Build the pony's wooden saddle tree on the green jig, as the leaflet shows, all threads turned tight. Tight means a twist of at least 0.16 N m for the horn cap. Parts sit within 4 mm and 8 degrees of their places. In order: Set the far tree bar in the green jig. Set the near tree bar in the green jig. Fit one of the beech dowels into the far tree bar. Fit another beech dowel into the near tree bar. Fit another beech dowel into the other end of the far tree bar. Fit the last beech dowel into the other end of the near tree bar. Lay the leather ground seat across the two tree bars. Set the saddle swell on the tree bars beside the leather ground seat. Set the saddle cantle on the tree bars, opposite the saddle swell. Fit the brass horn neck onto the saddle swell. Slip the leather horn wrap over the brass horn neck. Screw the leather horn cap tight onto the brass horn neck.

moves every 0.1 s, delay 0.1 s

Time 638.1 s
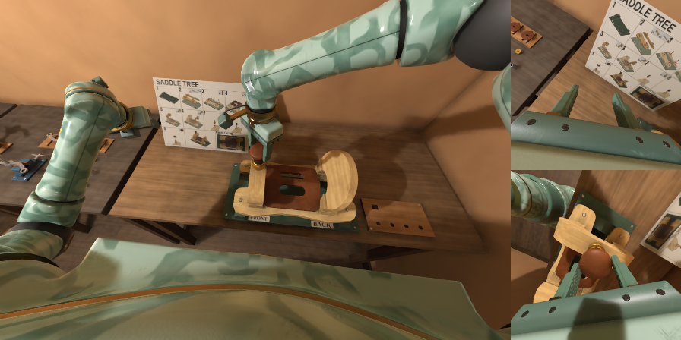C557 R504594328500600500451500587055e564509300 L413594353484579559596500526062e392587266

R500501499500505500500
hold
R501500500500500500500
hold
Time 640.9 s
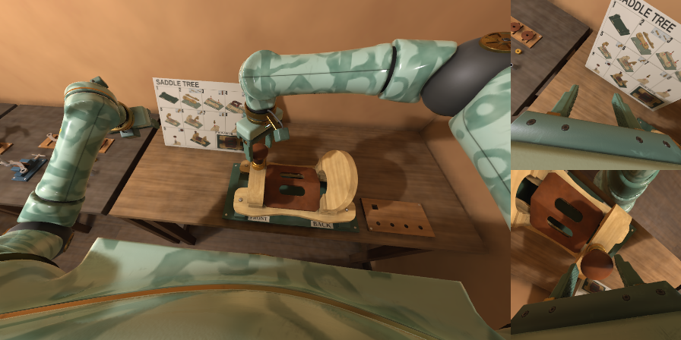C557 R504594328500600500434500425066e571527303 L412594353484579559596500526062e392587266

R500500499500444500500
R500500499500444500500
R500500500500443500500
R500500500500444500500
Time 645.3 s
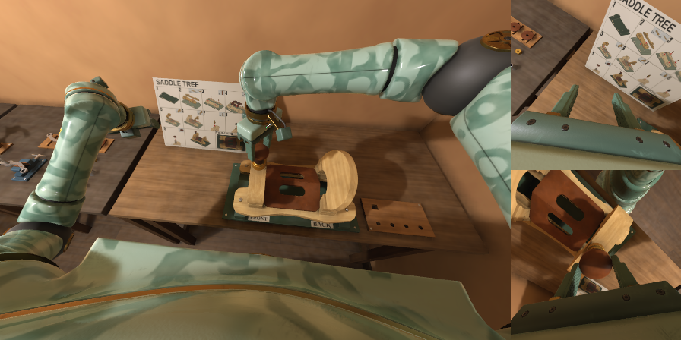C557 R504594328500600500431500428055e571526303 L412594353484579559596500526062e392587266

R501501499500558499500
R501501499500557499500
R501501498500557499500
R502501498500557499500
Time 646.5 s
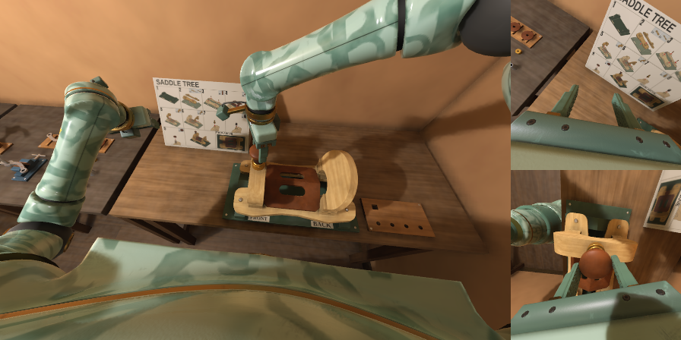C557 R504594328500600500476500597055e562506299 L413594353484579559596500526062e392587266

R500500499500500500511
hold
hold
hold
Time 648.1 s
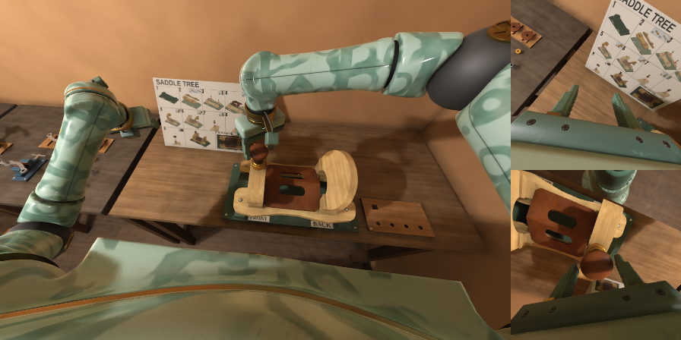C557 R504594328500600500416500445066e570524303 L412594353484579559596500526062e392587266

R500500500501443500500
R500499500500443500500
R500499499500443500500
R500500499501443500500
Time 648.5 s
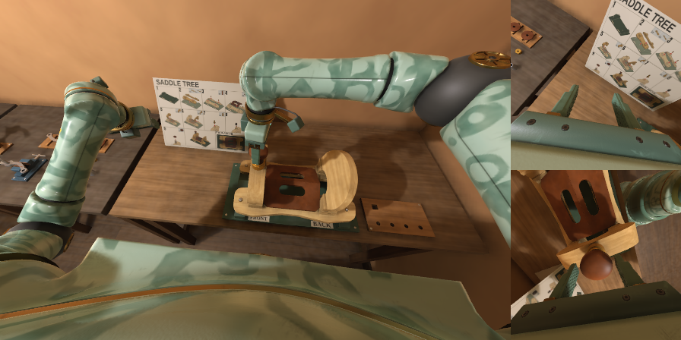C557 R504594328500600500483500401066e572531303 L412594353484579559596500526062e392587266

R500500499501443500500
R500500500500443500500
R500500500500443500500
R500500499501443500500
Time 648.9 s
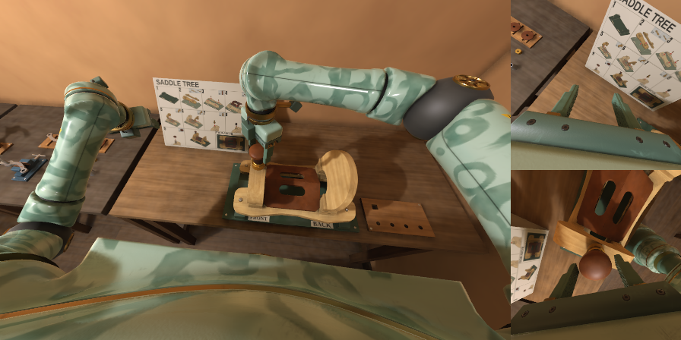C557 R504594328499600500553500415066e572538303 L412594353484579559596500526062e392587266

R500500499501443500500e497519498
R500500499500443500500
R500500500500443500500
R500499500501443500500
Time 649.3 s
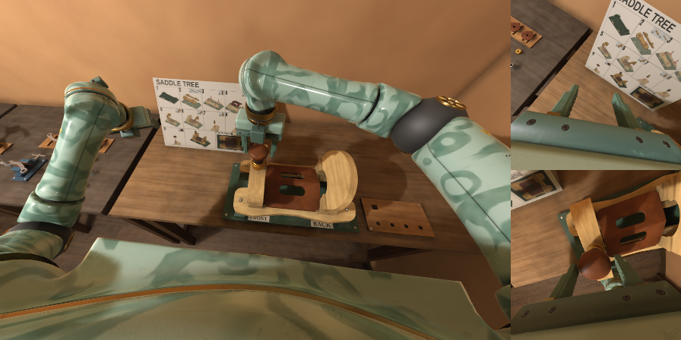C557 R504595328499600499600501491066e572546302 L412594353484579559596500526062e392587266

R500499500501443500500
R500500499501443500500e494519496
R500500499500443500500
R500500499500443500500
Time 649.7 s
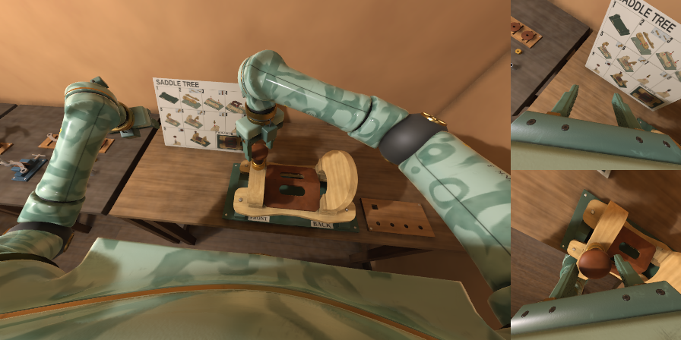C557 R504595328500600500574500567066e570553301 L412594353484579559596500526062e392587266

R500500500500450500500
R500500500501471500500
R500500500501490500500
hold
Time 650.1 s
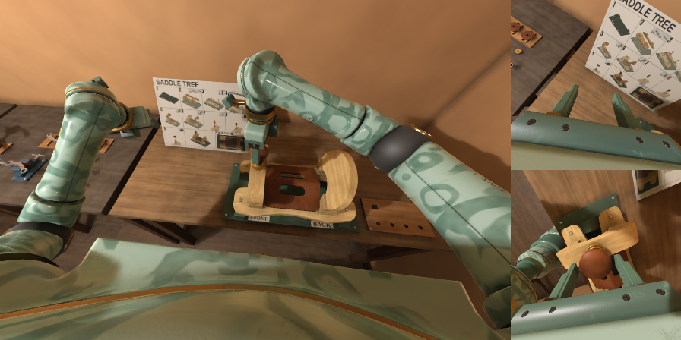C557 R504595328500600500526500597066e568558299 L413594353484579559596500526062e392587266

R500499499500500500484
hold
hold
hold
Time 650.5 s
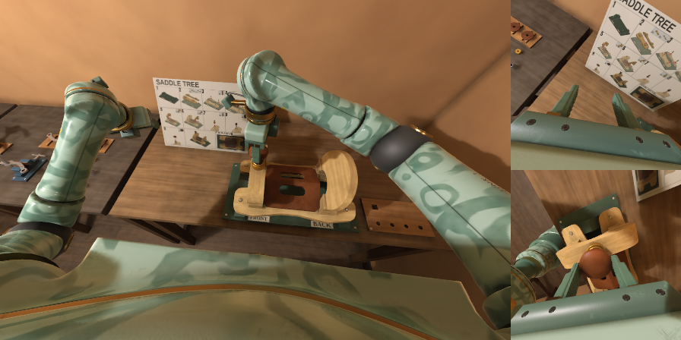C557 R504594328500600500525500597055e568558299 L412594353484579559596500526062e392587266

R501500500500507500500
R500500500500528500500e502495502
R500500500499547500500
R501500500499556500500
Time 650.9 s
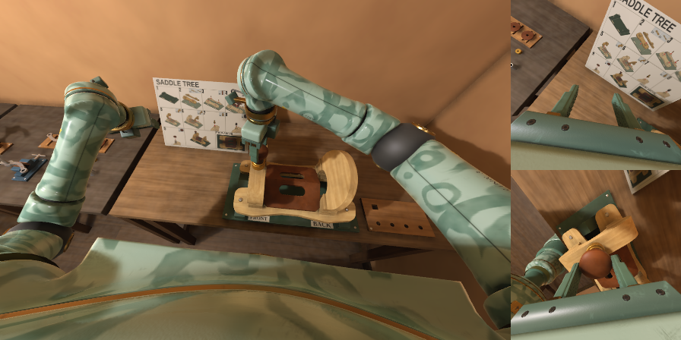C557 R504594328500600500541500591055e568557300 L413594353484579559596500526062e392587266

R501500500500557500500
R500500500500558500500e505485503
R501500500500557500500
R501500500500557500500
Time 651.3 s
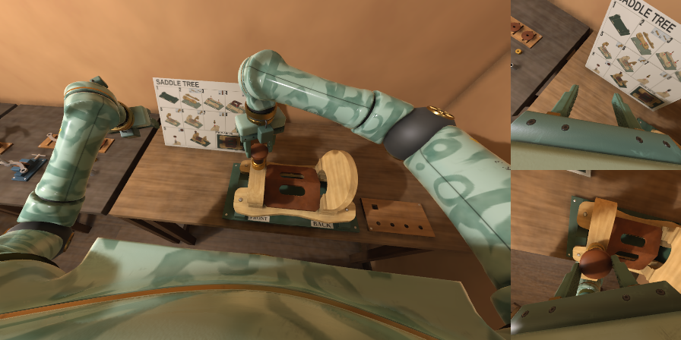C557 R504594328499600500597501523055e571550301 L412594353484579559596500526062e392587266

R501500500500558500500
R500500500500558500500
R500501500499557500500
R501501500499557500500e499486502
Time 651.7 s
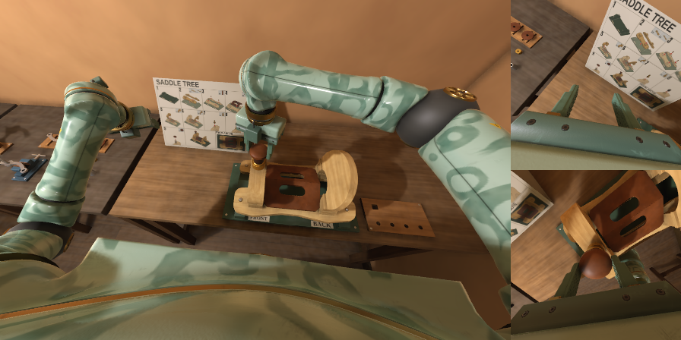C557 R504594328499600500582501443055e572543303 L412594353484579559596500526062e392587266

R501501500500557500500
R501501500500557499500
R501501500500557499500
R501501500500557500500
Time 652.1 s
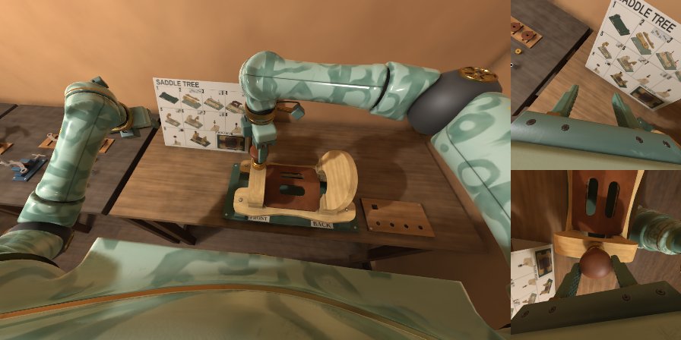C557 R504594328500600501515501401055e572536303 L412594353484579559596500526062e392588266

R501501499500557500500
R501501499500558500500
R501501499500557500500
R501501499500557500500
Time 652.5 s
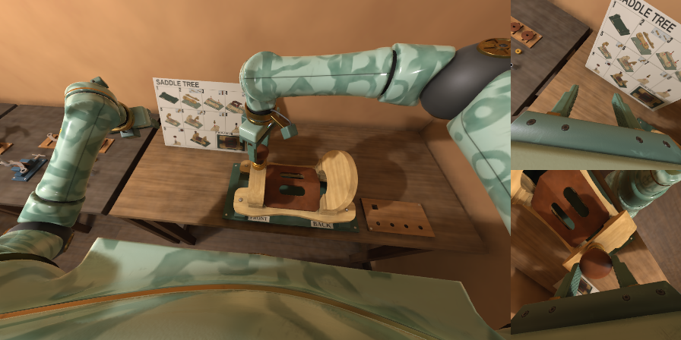C557 R504594328500600501436500423055e571528303 L413594353484579559596500526062e392588266

R501501499500557500500
R501501499499557500500
R501501499499557499500
R501501499500557499500
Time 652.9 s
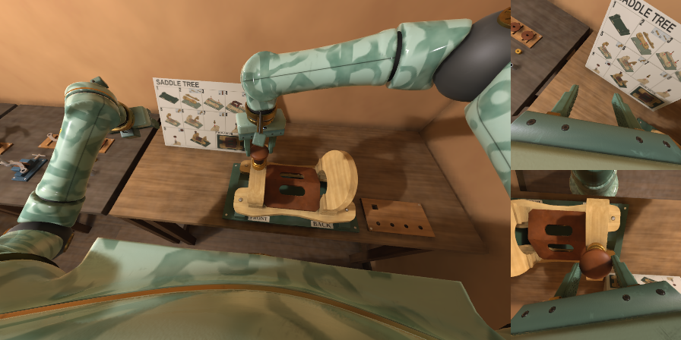C557 R504594328500600500400500494055e570520303 L413594353484579559596500526062e392587266

R501501498500557499500
R501501498500557500500
R501501498499558500500
R501501498499558500500
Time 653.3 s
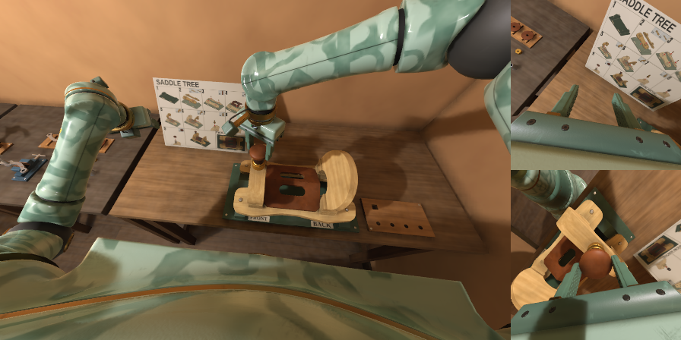C557 R504594328500600500428500569055e566512301 L413594353484579559596500526062e392587266

R500501499500550499500
R500501499500529499500
hold
R501501499500502500500
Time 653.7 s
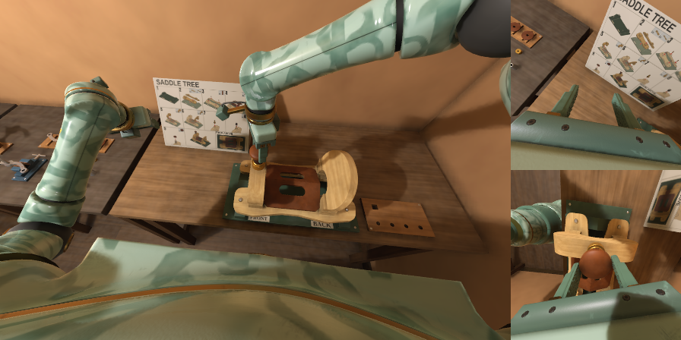C557 R504594328500600500477500597055e562506300 L413594353484579559596500526062e392587266

R501501499500500500500
hold
R500500500500500500500
hold
hold
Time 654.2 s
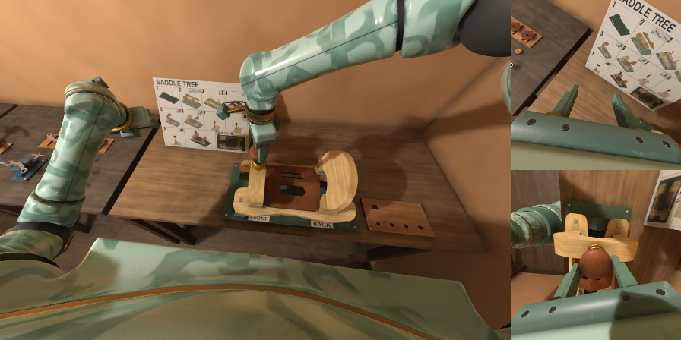C557 R504594328500600500479500598055e561506299 L413594353484579559596500526062e392587266

hold
R500500500500500500500
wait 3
R501500500500500500511
hold
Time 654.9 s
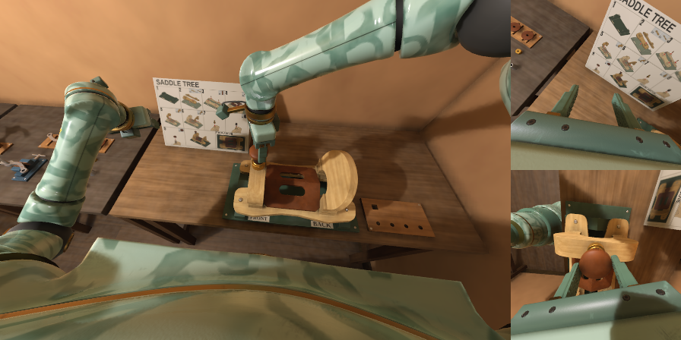C557 R504594328500600500479500598055e561506300 L412594353484579559596500526062e392587266

hold
hold
R500499499500498500500
R500500499500481500500
R500501498500460500500
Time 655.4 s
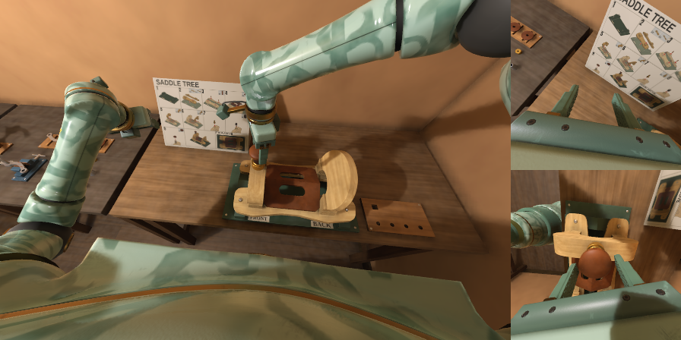C557 R504594328500600500478500598066e561506299 L412594353484579559596500526062e392587266

R500501499500448500500
R500500500500445500500
R500499500500446500500
R500499499500446500500
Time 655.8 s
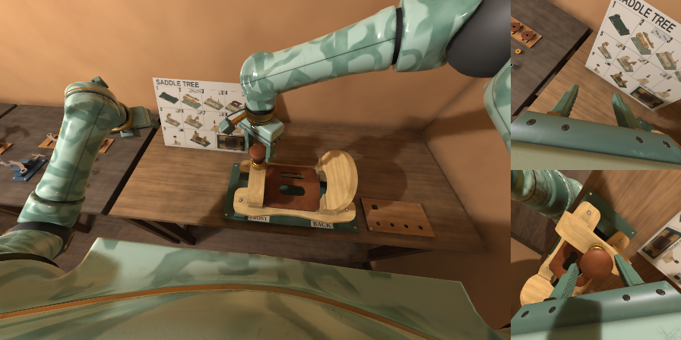C557 R504595328501600500422501563066e565513301 L412594353484579559596500526062e392587266

R500500499500445500500
R500500500500445500500
R500500500500445500500
R501500500500446500500
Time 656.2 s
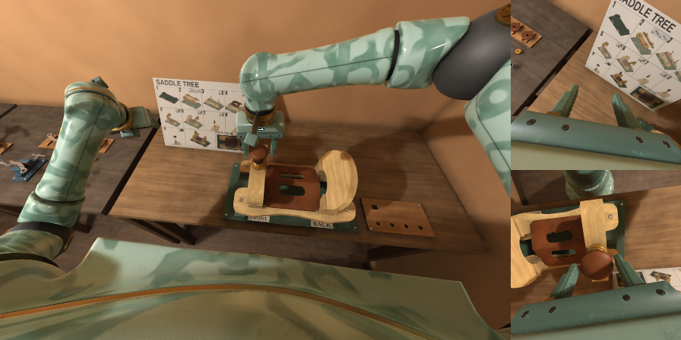C557 R504595328501600500401501489066e569521303 L412594353484579559596500526062e392587266

R500500499500445500500
R500500499500445501500
R500500499500445501500
R500500500500446500500
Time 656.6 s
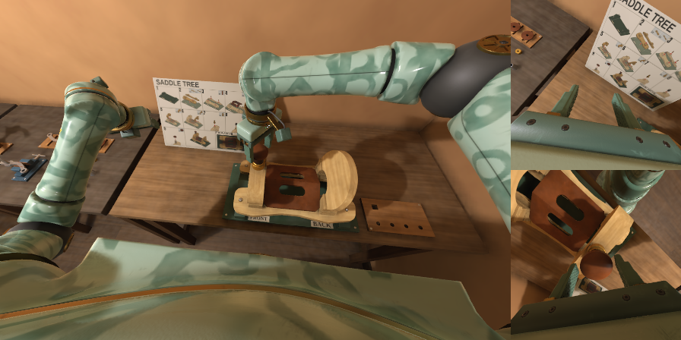C557 R504595328500600500438500422066e571528303 L412594353484579559596500526062e392587266

R500499500501446500500
R499499499501446500500
R500500499500445500500
R500500499500446500500
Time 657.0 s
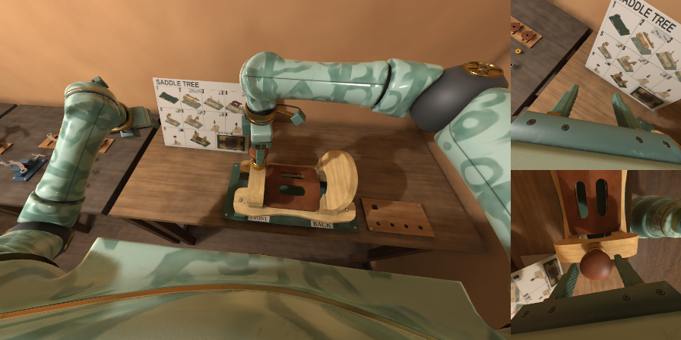C557 R504595328500600500511500401066e572535303 L412594353484579559596500526062e392587266

R500500500500463500500
hold
R500500499500497500500
R500500499500500500484
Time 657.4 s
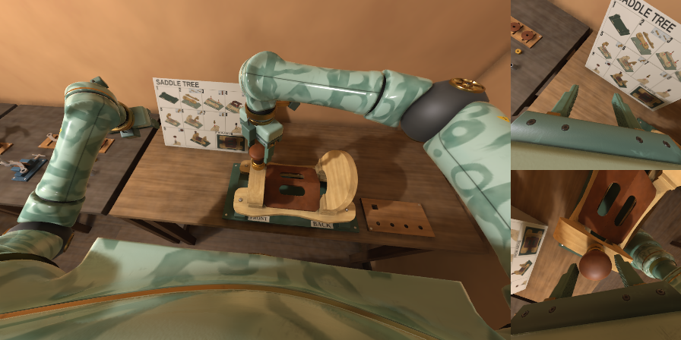C557 R504595328500600500560500420066e572540303 L412594353484579559596500526062e392587266

hold
hold
hold
R501499500500502500500
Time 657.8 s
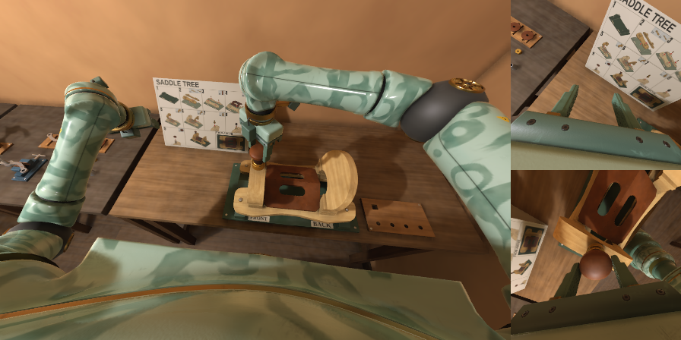C557 R504595328500600500561500420055e572540303 L413594353484579559596500526062e392587266

R501499500500518500500
R500500500500539500500
R500500500501551499500
R501500500500554499500
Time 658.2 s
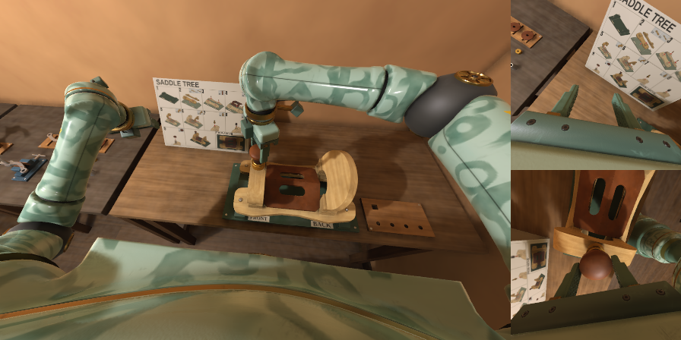C557 R504595328500600500528500404055e572537303 L412594353484579559596500526062e392588266

R501500500500555500500
R501500500500555500500
R501500500501554499500
R501500500501554499500
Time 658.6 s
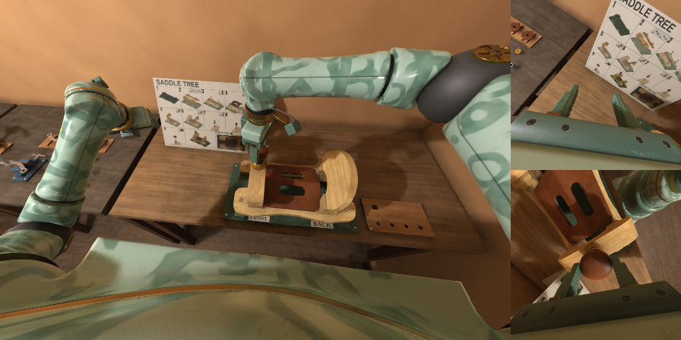C557 R504595328500600500452499412055e571530303 L412594353484579559596500526062e392588266

R501500500500555499500
R501500500500555499500
R502500500501555499500
R502500500501554499500e495484498
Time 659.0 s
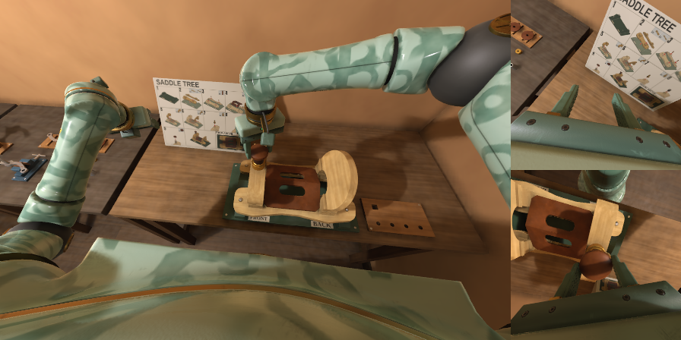C557 R504595328500600500404500473055e569522303 L413594353484579559596500526062e392587266

R502500500500554499500
R502500500500554499500
R500500500500498500500
hold
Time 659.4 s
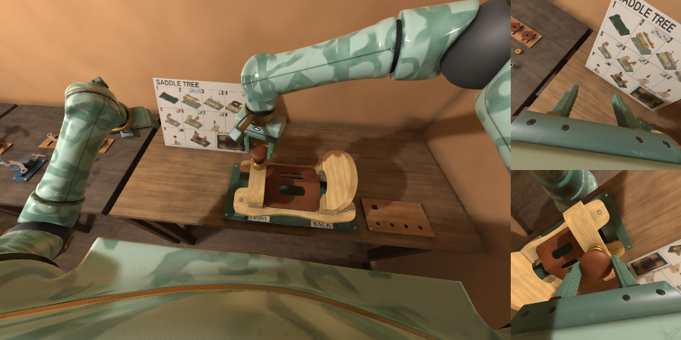C557 R504595328500600500409500542054e567516302 L413594353484579559596500526062e392588266

hold
hold
hold
R500499499500506500500
R501499499500514500500
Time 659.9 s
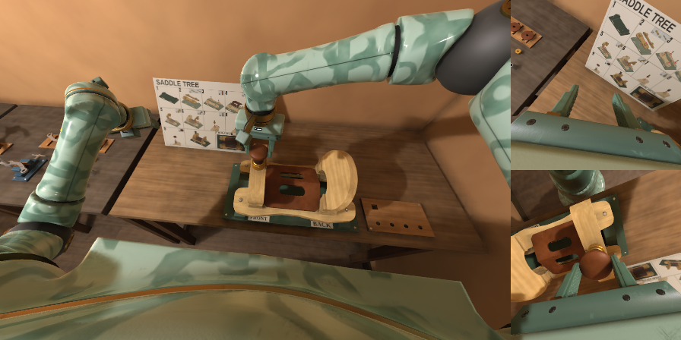C557 R504595328500600500402500520054e568518302 L413594353484579559596500526062e392588266

R500499499500518500500
R500499499500517500500
R500499499500516500500
R501499499500516500500
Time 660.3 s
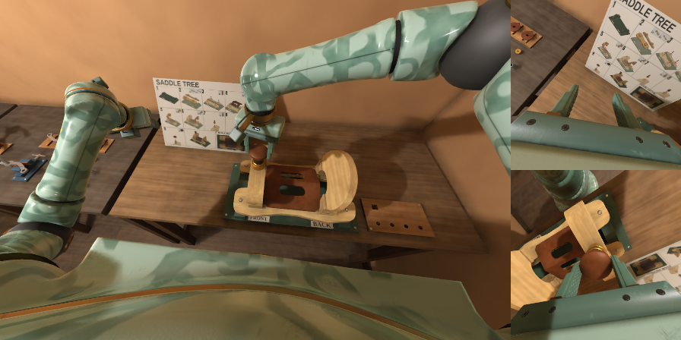C557 R504595328500600500408500540054e567516302 L412594353484579559596500526062e392588266

R501499500500515500500
R501499500500514500500
R501499500500509500500
hold
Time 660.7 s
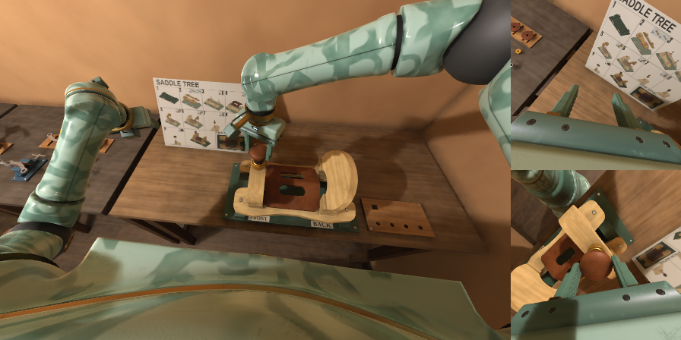C557 R504595328500600500416500555055e566514302 L413594353484579559596500526062e392588266

hold
R500500500500502500517
hold
hold
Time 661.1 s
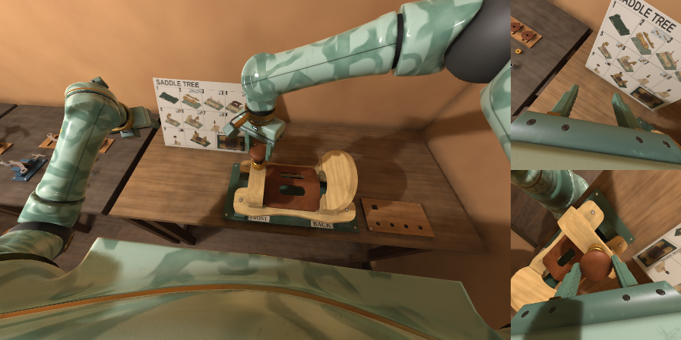C557 R504595328499600500419500559060e566514302 L413594353484579559596500526062e392588266

hold
R500499499
hold
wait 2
R502491499
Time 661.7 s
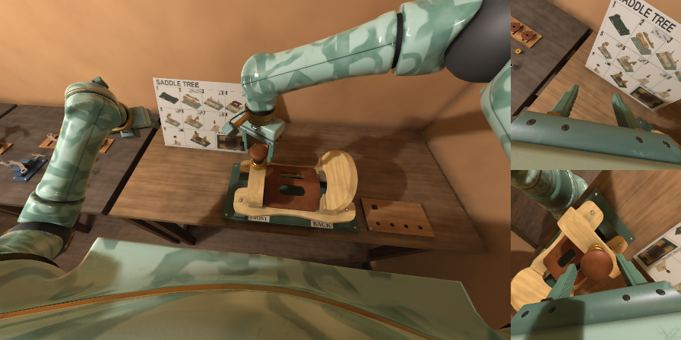C557 R504595328500600500420500560072e566513302 L412594353484579559596500526062e392588266

R506483497
R518477492
R530476485
R542475481
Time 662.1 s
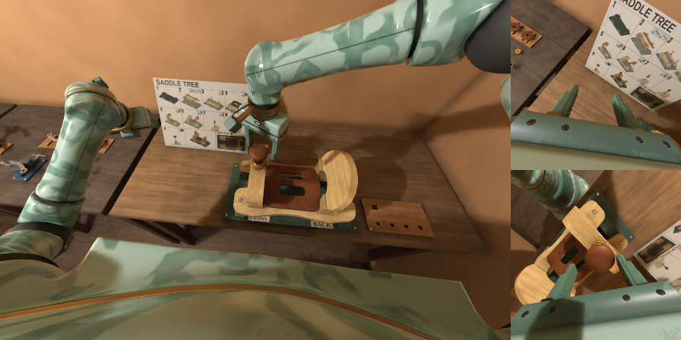C557 R507589327499600500420500560072e570509300 L413594353484579559596500526062e392588266

R548475477
R551476476
R551478476
R544485479
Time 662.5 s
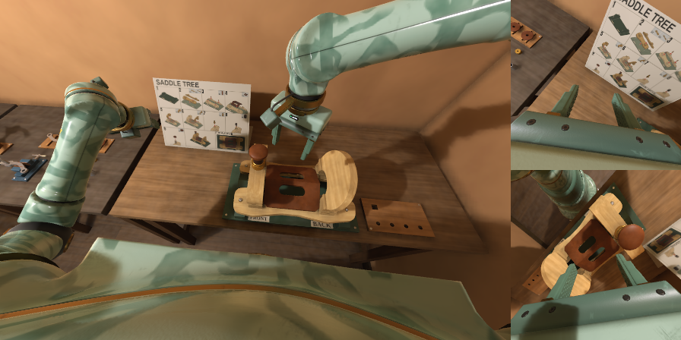C557 R526579318499600501420499560072e589500291 L412594353484579559596500526062e392588266

R534493484
R519498491
hold
hold
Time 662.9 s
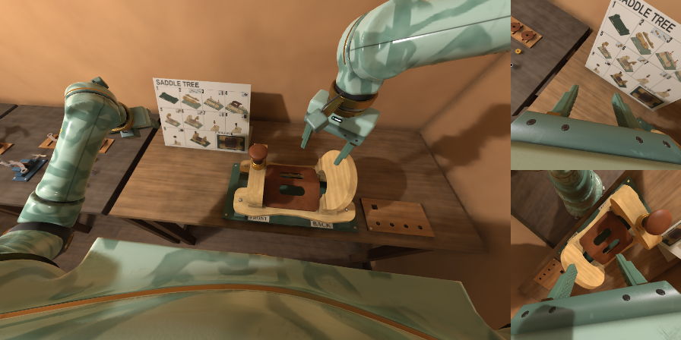C557 R540575311499600500420499560072e603498283 L412594353484579559596500526062e392588266

hold
hold
hold
hold
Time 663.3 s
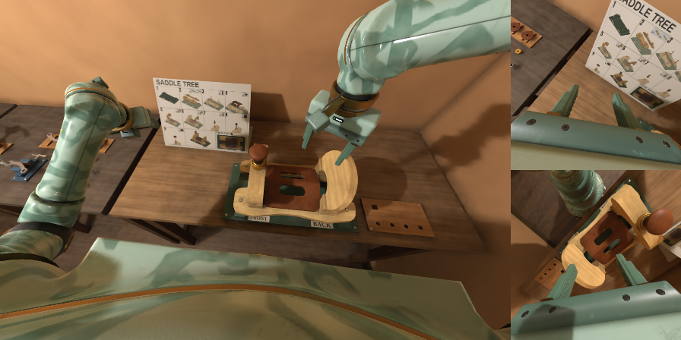C557 R540575311499600500420500560072e603498282 L412594353484579559596500526062e392588266

hold
hold
hold
hold
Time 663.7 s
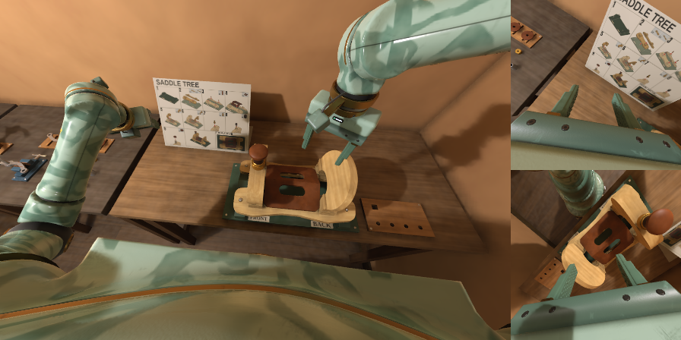C557 R540575311499600500420500560072e603498282 L413594353484579559596500526062e392588266

hold
hold
hold
hold
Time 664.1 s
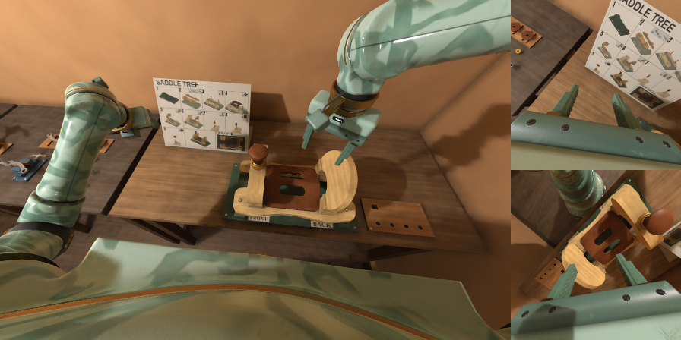C557 R540575311499600500420500560072e603498282 L412594353484579559596500526062e392588266

done
